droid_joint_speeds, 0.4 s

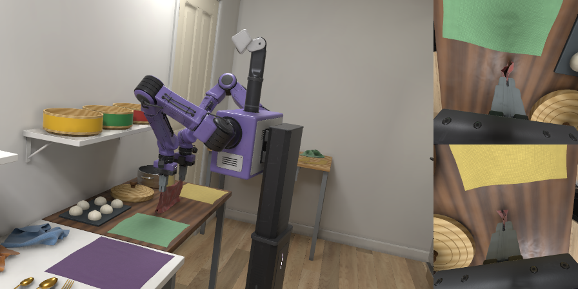R joints 130 11 31 118 -52 -40 -19, 410 -108 920, 3 0 -100, -99 -17 -2, 2. L joints 123 25 40 125 -68 -54 19, 375 110 920, 3 0 -100, 98 18 3, 2. Torso joints 813. Base. Camera -567 1549 1457, 43 -88 -18, -88 -45 11

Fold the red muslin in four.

[0.20, -0.60, -0.28, 0.34, -0.98, 0.85, 0.90, 0.98, -0.03, -0.26, -0.11, 0.25, -0.78, 0.15, 0.83, 1.00, 0.001, 0.000, 0.000, 0.000]
